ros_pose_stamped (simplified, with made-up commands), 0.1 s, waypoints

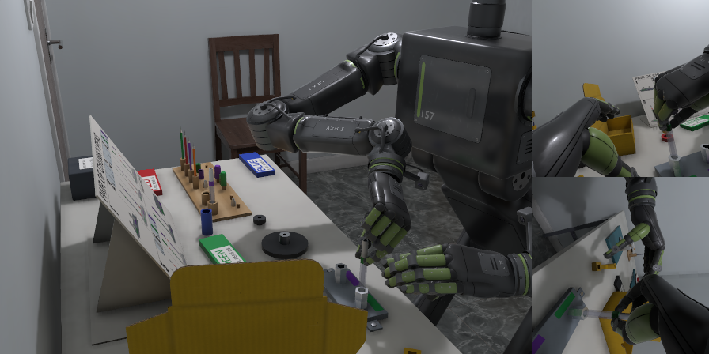R 393 96 114, 63 -7 -77, 22 97 8, 0, tips 14 38 124, 16 59 125, 6 44 66, -9 40 59, -20 39 56. L 396 201 122, 42 -67 -61, -74 14 -66, 96, tips 15 12 123, 21 -106 124, 4 -106 125, -13 -107 122, -28 -104 102. Base. Camera 967 656 600, -51 -76 -40, -83 56 -1
right_pose: {position: {x: 0.3930, y: 0.0957, z: 0.1138}, orientation: {x: 0.117, y: 0.934, z: 0.003, w: 0.337}}
right_gripper: {position: 0.0000}
right_thumb: {thumb_x: 0.0141, thumb_y: 0.0376, thumb_z: 0.1235}
right_index: {index_x: 0.0157, index_y: 0.0588, index_z: 0.1252}
right_middle: {middle_x: 0.0065, middle_y: 0.0441, middle_z: 0.0662}
right_ring: {ring_x: -0.0094, ring_y: 0.0399, ring_z: 0.0585}
right_little: {little_x: -0.0204, little_y: 0.0387, little_z: 0.0560}
left_pose: {position: {x: 0.3965, y: 0.2011, z: 0.1218}, orientation: {x: 0.488, y: -0.754, z: 0.440, w: 0.008}}
left_gripper: {position: 0.0960}
left_thumb: {thumb_x: 0.0150, thumb_y: 0.0120, thumb_z: 0.1231}
left_index: {index_x: 0.0211, index_y: -0.1057, index_z: 0.1242}
left_middle: {middle_x: 0.0040, middle_y: -0.1062, middle_z: 0.1253}
left_ring: {ring_x: -0.0126, ring_y: -0.1069, ring_z: 0.1215}
left_little: {little_x: -0.0281, little_y: -0.1044, little_z: 0.1022}
base: {forward: 0.0000, left: 0.0000, turn_left: 0.000}

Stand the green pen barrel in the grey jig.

right_pose: {position: {x: 0.3936, y: 0.0953, z: 0.0969}, orientation: {x: 0.116, y: 0.934, z: 0.002, w: 0.337}}
right_gripper: {position: 0.0005}
right_thumb: {thumb_x: 0.0161, thumb_y: 0.0499, thumb_z: 0.1193}
right_index: {index_x: 0.0177, index_y: 0.0455, index_z: 0.1204}
right_middle: {middle_x: 0.0063, middle_y: 0.0440, middle_z: 0.0670}
right_ring: {ring_x: -0.0096, ring_y: 0.0401, ring_z: 0.0590}
right_little: {little_x: -0.0202, little_y: 0.0394, little_z: 0.0566}
left_pose: {position: {x: 0.3965, y: 0.2004, z: 0.1220}, orientation: {x: 0.488, y: -0.754, z: 0.440, w: 0.007}}
base: {forward: -0.0002, left: -0.0004, turn_left: 0.000}
